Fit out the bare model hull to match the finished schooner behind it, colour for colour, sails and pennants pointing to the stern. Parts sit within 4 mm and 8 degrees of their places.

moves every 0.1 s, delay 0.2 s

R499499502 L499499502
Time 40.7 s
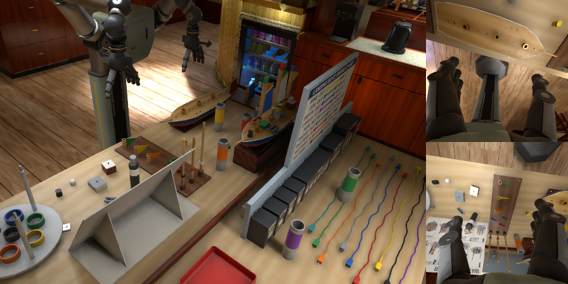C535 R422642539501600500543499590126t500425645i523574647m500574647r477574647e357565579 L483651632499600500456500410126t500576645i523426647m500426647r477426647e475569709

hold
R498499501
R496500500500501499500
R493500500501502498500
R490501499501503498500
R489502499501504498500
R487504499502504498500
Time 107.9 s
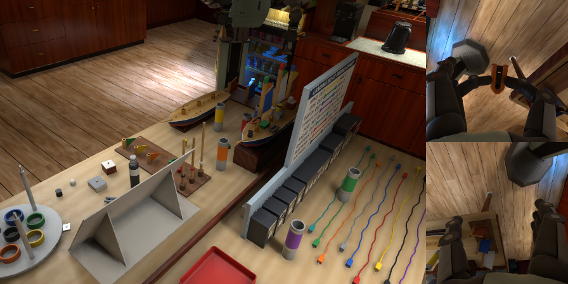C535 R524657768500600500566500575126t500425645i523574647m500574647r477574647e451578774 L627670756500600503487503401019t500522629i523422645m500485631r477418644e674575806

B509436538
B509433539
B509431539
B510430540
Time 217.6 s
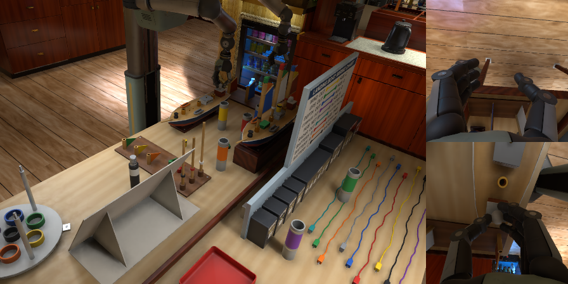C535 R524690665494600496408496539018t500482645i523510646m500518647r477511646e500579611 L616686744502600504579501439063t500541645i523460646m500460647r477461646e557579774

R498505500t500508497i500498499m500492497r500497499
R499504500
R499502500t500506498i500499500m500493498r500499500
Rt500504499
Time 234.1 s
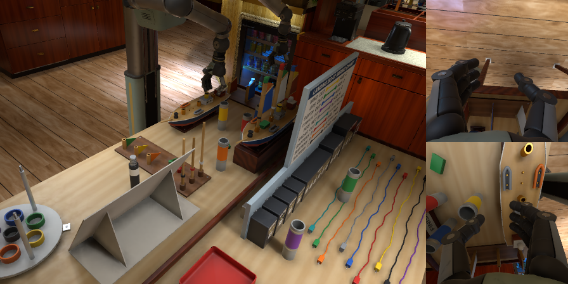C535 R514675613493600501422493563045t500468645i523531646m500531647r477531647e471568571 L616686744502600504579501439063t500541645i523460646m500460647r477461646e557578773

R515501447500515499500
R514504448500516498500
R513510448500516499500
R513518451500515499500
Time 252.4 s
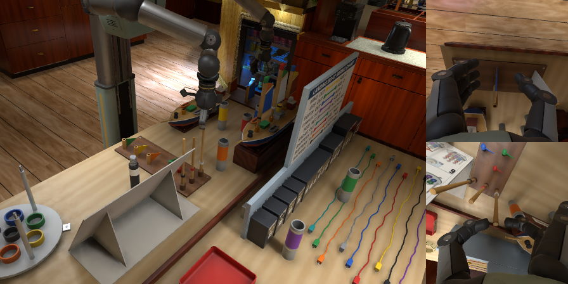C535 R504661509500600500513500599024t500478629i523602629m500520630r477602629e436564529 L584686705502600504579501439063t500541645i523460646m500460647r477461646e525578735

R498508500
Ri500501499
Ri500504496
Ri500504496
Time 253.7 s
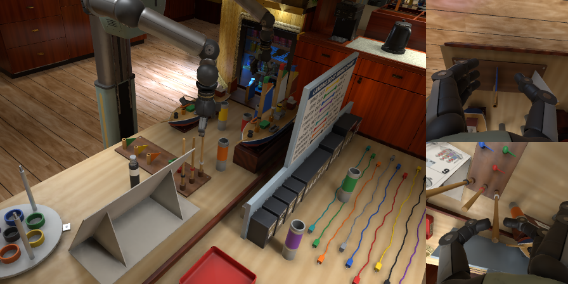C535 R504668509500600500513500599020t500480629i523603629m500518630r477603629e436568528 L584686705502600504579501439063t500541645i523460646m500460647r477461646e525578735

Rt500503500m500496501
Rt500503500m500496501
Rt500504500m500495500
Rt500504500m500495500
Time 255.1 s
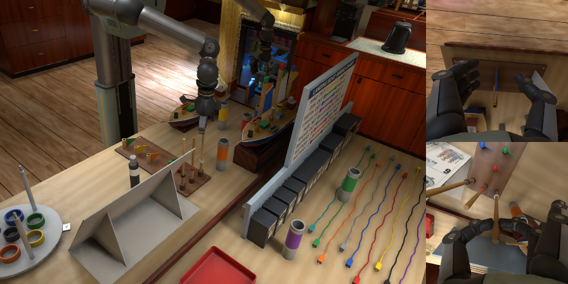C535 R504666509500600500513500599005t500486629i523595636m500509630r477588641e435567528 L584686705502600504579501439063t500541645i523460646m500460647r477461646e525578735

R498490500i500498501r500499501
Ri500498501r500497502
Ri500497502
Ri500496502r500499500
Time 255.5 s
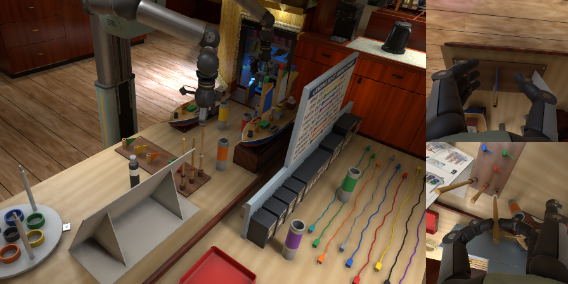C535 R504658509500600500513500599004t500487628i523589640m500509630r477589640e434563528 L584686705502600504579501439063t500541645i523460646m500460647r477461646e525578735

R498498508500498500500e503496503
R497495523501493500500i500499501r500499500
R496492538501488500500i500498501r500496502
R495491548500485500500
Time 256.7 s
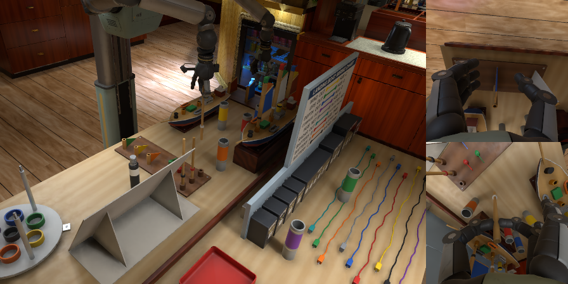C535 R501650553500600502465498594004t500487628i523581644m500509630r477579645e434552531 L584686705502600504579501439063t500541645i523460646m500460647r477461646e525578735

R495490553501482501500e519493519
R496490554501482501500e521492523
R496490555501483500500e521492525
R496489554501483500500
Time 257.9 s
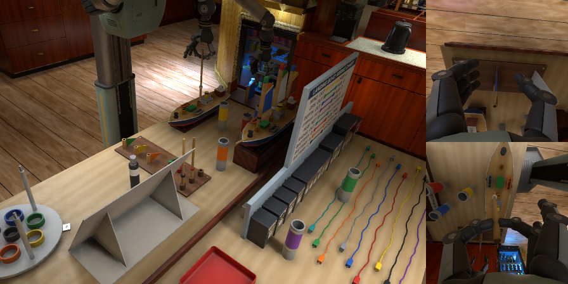C535 R496639623496600502410496543004t500487628i523578645m500509630r477577645e457543564 L584686705502600504579501439063t500541645i523460646m500460647r477461646e525578734

hold
R498499499
hold
R498501501
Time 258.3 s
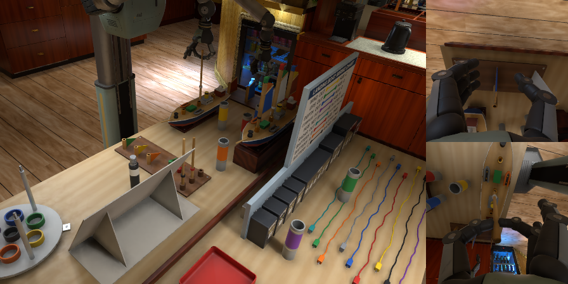C535 R496641628496600503408495538004t500487628i523578645m500509630r477577645e459543568 L584686705502600504579501439063t500541645i523460646m500460647r477461646e525578734

R497503501499500500500
R497505501
R498506501
R498506500
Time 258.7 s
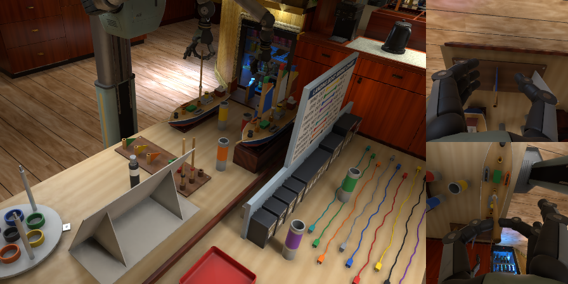C535 R496642629496600502408495538004t500487628i523578645m500509630r477577645e460544568 L584686705502600504579501439063t500541645i523460646m500460647r477461646e525578735

R498505499
R498505499
R498506500
R498505500
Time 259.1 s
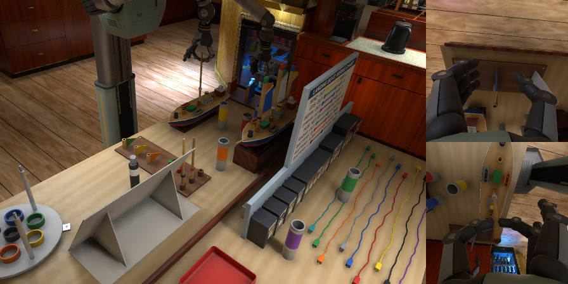C535 R495645629496600502408495539004t500487628i523578645m500509630r477577645e461545569 L584686705502600504579501439063t500541645i523460646m500460647r477461646e525578735

hold
hold
R498502499
hold
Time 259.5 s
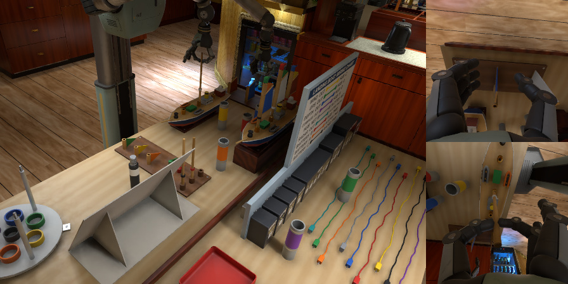C535 R495646629496600502408496539004t500487628i523578645m500509630r477577645e461546569 L584686705502600504579501439063t500541645i523460646m500460647r477461646e525578734

R498499499
R498493499
R498490500t500505498m500491495
R498492500t500503499m500495497r500500501
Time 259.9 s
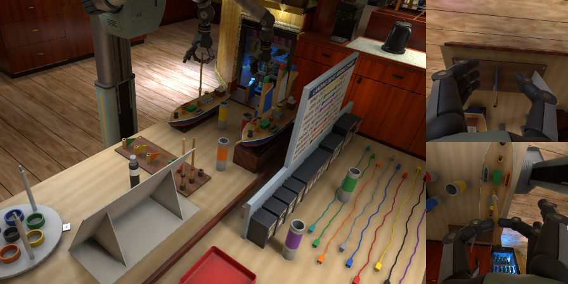C535 R495647629496600502408495539004t500487628i523578645m500509630r477577645e461546569 L584686705502600504579501439063t500541645i523460646m500460647r477461646e525578734

R499495500t500502499i500501500m500496497r500502500
R499497500500500501500i500502499r500503499
Ri500503499
Rr500502499
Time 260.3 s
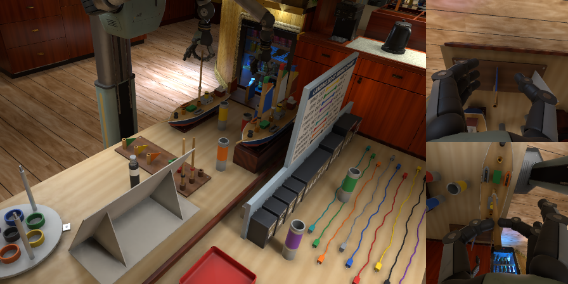C535 R495644629496600502408495539004t500487629i523578645m500509630r477578645e460545569 L584686705502600504579501439063t500541645i523460646m500460647r477461646e525578735

hold
hold
R498502501
R499504503501500499500t500503499i500501499m500495498r500501499
R499505503502500499500
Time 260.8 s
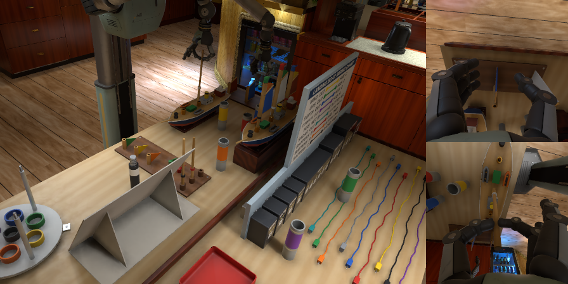C535 R496643629495600502408495539004t500487628i523581644m500509630r477581644e461545569 L584686705502600504579501439063t500541645i523460646m500460647r477461646e525578735

R499504502502500499500
R499504501
R498505500
R498505500
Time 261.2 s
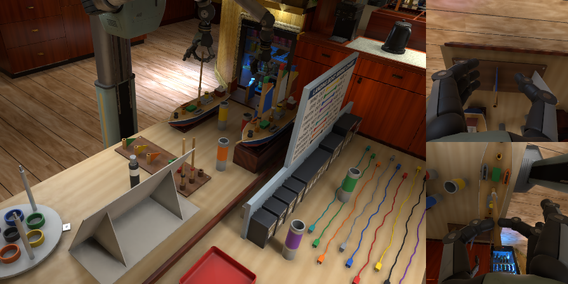C535 R496645630496600504408494538004t500487629i523582643m500509630r477581643e461547568 L584686705502600504579501439063t500541645i523460646m500460647r477461646e525578735

R498505500
R498506500i500499501m500494497r500499501
R499506500t500504498i500498501m500495497r500498501
Rt500504498i500497502m500494497r500497502
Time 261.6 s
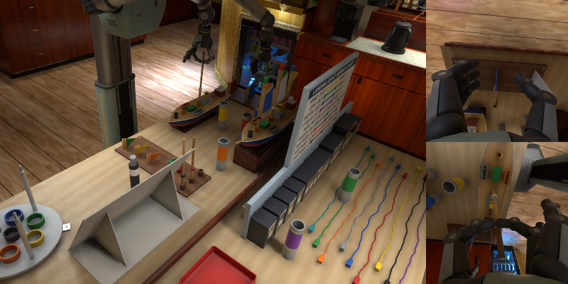C535 R496648631496600504408495538000t500488628i523582643m500505629r477582643e462548568 L584686705502600504579501439063t500541645i523460646m500460647r477461646e525578735

Rt500505498i500497501m500494497
Rt500505498i500497501m500493497r500498501
Rt500506497m500492496r500498501
Rt500504498i500496502m500494497r500496501
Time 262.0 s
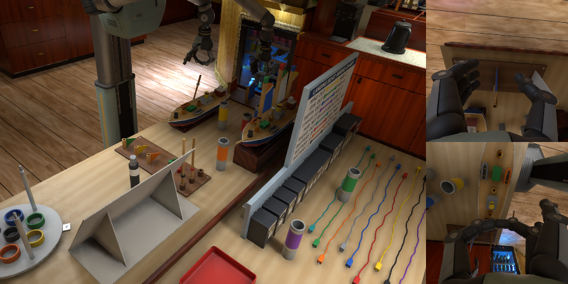C535 R496650631496600504408495538000t500490628i523580644m500503628r477580644e462549569 L584686705502600504579501439063t500541645i523460646m500460647r477461646e525578735

Rt500501500m500500501r500496502
Rt500500501i500504499r500503498
Rt500500499i500509496r500509496
Rt500500499i500511494m500499499r500511494
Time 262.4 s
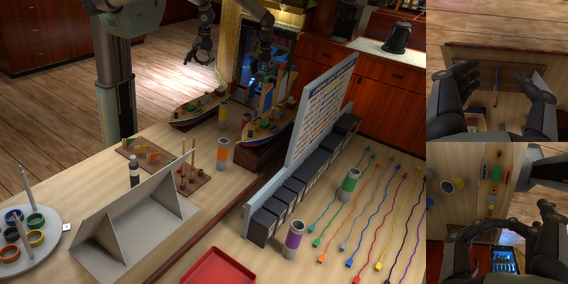C535 R496650631496600504408495538000t500490628i523576646m500504629r477576646e462549569 L584686705502600504579501439063t500541645i523460646m500460647r477461646e525578735

Rt500501499i500509495r500509495
Ri500506496r500506496
Ri500504498r500504498
Rr500503499
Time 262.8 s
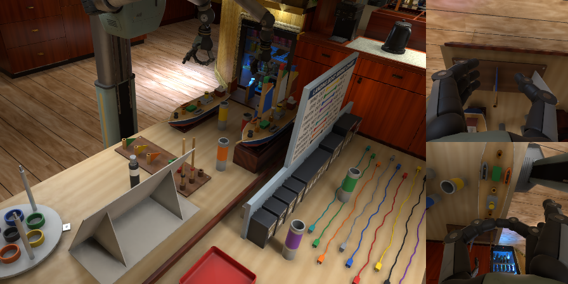C535 R496650631496600504408495538000t500489628i523586641m500504630r477586641e462549569 L584686705502600504579501439063t500541645i523460646m500460647r477461646e525578735

Ri500502499r500502499
hold
hold
hold
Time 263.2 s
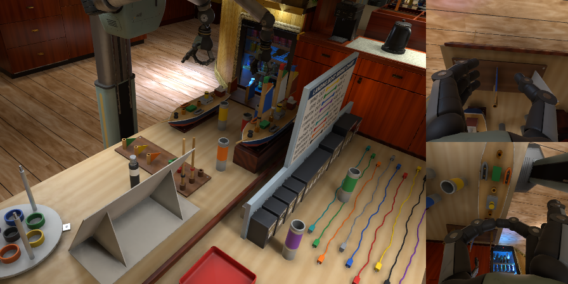C535 R496650631496600504408495538000t500489628i523590639m500505629r477590639e462549569 L584686705502600504579501439063t500541645i523460646m500460647r477461646e525578735

Rt500502500m500498500
hold
Rm500498499
Rt500502499
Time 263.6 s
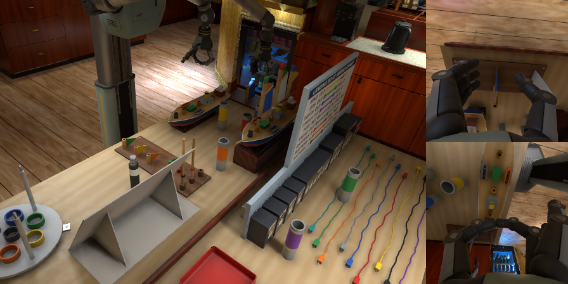C535 R496650631496600504408495538000t500490628i523591638m500505630r477590638e462549569 L584686705502600504579501439063t500541645i523460646m500460647r477461646e525578735

hold
Lt500502501i500496501m500498501r500496501
Lt500510503i500485501m500490502r500483501
Lt500522503i500460496m500478502r500459496
Lt500529500i500449488m500471500r500449488
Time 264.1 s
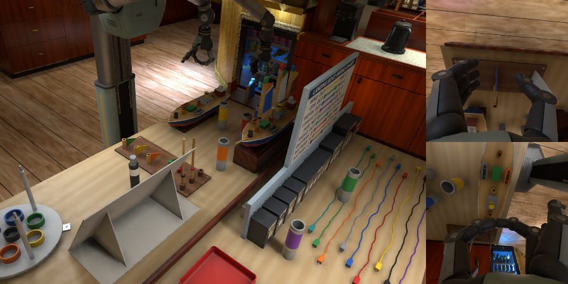C535 R496650631496600504408495538000t500490629i523591638m500505630r477590638e462549569 L584686705502600504579501439065t500542645i523458647m500459647r477459647e525578735

Li500458486m500475498r500459486
hold
Lt500510497i500487490r500488491
Lt500506498r500492493
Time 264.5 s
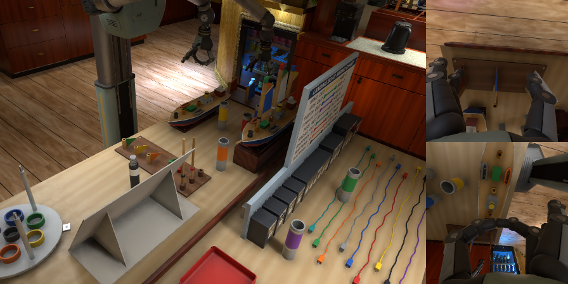C535 R496650631496600504408495538000t500490629i523591638m500505630r477590638e462549569 L584686705502600504579501439117t500567647i523411639m500432648r477411639e525578735

Lt500504499r500494495
R494499493t500501499i500501499m500499499r500501499 L493495496500501500500t500494500m500503500
R487498481t500496500i500506496m500506500r500506496 L482490490500502500500t500489500m500507500
R480497469t500490501i500510492m500513501r500510493 L472484483499504500500t500488500m500510500
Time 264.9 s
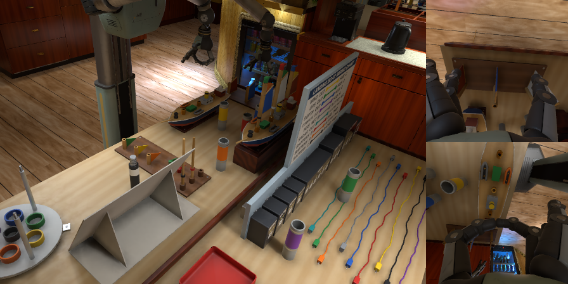C535 R496650630496600504408495538000t500490629i523591638m500505630r477590638e462549569 L584686705502600504579501439126t500575645i523398630m500426647r477398630e525578735

R474496461t500488502i500511492m500514501r500509493 L465480478499505500500t500490499m500510499
R472496457t500491501m500511501r500507494 L461478476499505500500t500493499m500510499
R472497457t500495499e472495464 L460479475499505501500t500494500m500510500
R473497457t500498499e469494466 L461479476499506501500t500495500m500511500
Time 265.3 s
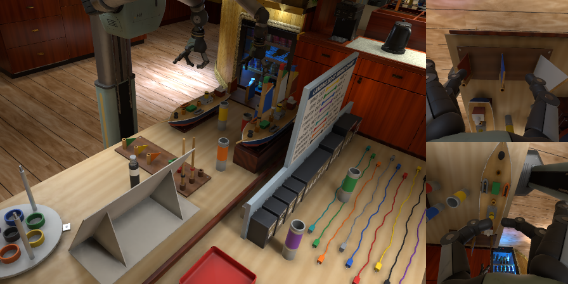C535 R487649616497600504408495539017t500482630i523600631m500516631r477599632e456548556 L572679698502600503575501434106t500562645i523398629m500438647r477397629e522575741

R473497457 L462479477499506501500t500494500m500511500
R473496457 L461479476499505501500t500493499m500512498
R471497456 L460478475499505502500t500493500m500511494
R471497456 L461478475499506502500t500492500m500511490e503488493
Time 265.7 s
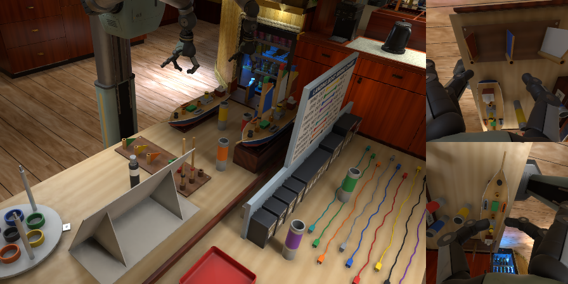C535 R476648597497600504408495538023t500479629i523602629m500520631r477602629e442546540 L555670687502600502569500428087t500556645i523398629m500451647r477397629e520573745

R472497455 L461478475500506501500t500492499m500511487e505481488
R473497456 L461480477500506501500t500491496m500510489e505483487
R472496457 L462482478499505501500t500491492m500510493e505487485
R472496457 L468489481499504501500t500491490m500510498e505486485
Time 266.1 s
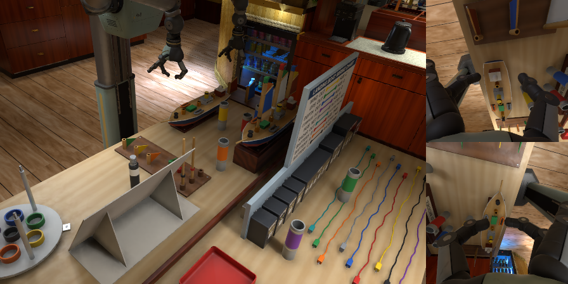C535 R465646577497600505408495538024t500478629i523602629m500520631r477602629e422546526 L539661676501600501562500422064t500548645i523398629m500466635r477397629e520567743

R473496457 L475500485499503501500t500491487m500506499e506490483
R473498458 L484505491500502501500t500490490m500505500e505495488
R474500460 Lt500491494m500504500e503500494
R478505466 L499501500t500493498m500504500
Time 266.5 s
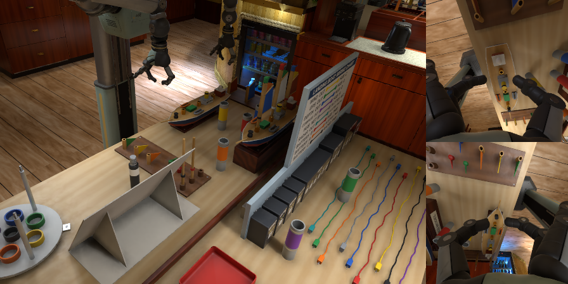C535 R453645558497600505408495538024t500478629i523602629m500520631r477602629e400549517 L526658668501600500558500419041t500535633i523398629m500476631r477397629e522562738

R485511477499500501500 L500500501t500494500
R491511487 Lt500494501
R497505496 Lt500497500m500501499
R499501500 Lt500497499i500502502m500504498r500503502
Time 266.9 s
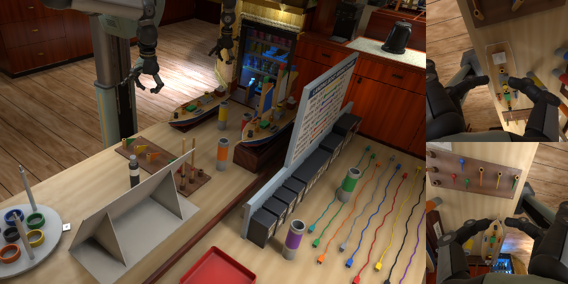C535 R445648545496600505408495538024t500478629i523602629m500520631r477602629e384555514 L526659668500600500558500418029t500527629i523398629m500480631r477397629e523562736

Lt500499500i500499500m500500501r500499500
Lm500501500r500499500
Lt500497499i500502502m500504499r500501501
Lt500498500i500501500m500499500r500500501
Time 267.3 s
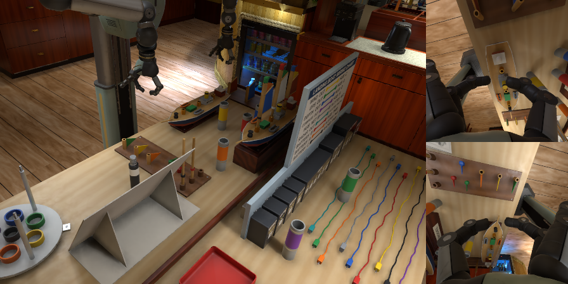C535 R445649544496600504408495538024t500478629i523602629m500520631r477602629e383556514 L526659668500600500558500418024t500524629i523398630m500482630r477399630e523562736

R501499502 Lt500498500i500499499r500500499
Lr500497497
Lr500498498
Li500497497
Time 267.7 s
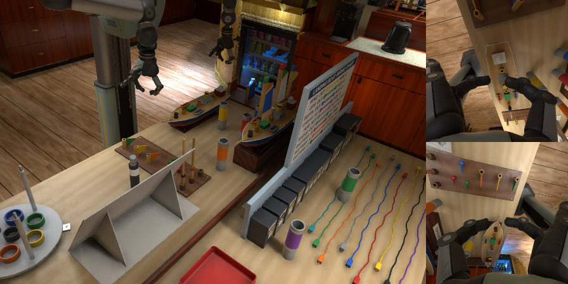C535 R445649544496600504408495538024t500478629i523602629m500520631r477602629e384556514 L526659668500600500558500418023t500522629i523400632m500481630r477399630e523562736

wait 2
Li500496497 B496504500
B490510500
Li500497497 B482517500
R498497506 Li500499499 B475523500
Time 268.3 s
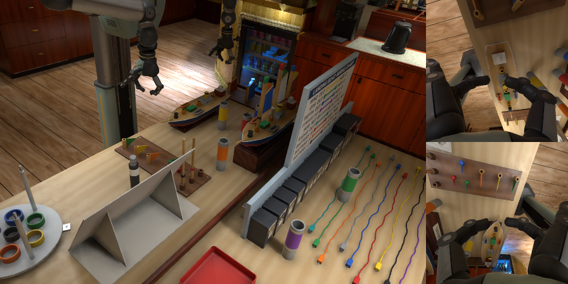C535 R445649545496600504408495538024t500478629i523602629m500520631r477602629e384556515 L526659668500600501558500418024t500522629i523400631m500481630r477397629e523562737

B469529500
B464534500
B459539500
B455543500
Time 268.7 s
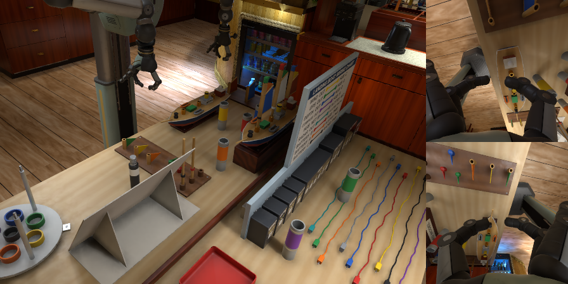C535 R442649555496600504408495539024t500478629i523602629m500520631r477602629e380556528 L523659679500600501558500418024t500522629i523397629m500481630r477397629e518562751

B453545500
B451546500
B450547500
B452545500
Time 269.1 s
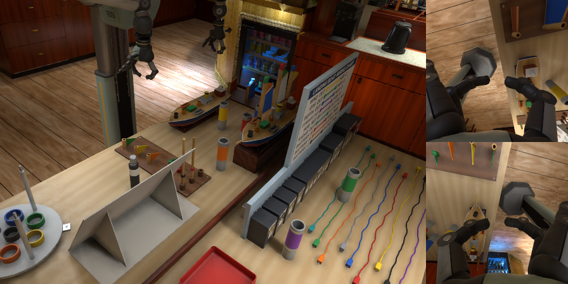C535 R435649580496600504408495538024t500478629i523602629m500520631r477602629e373556553 L516659703500600500558500418024t500522629i523397629m500481630r477397629e512562776

B453544500
B456541500
B459538500
B465533500
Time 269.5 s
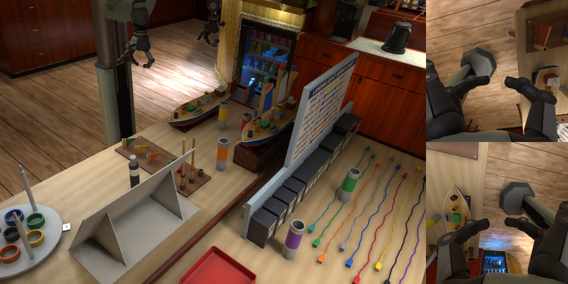C535 R426649612496600504408495538024t500478629i523602629m500520631r477602629e365556581 L506659736500600500558500418024t500522629i523397629m500481630r477397629e503562804

B471528500
B477522500
B484515500
B491509500
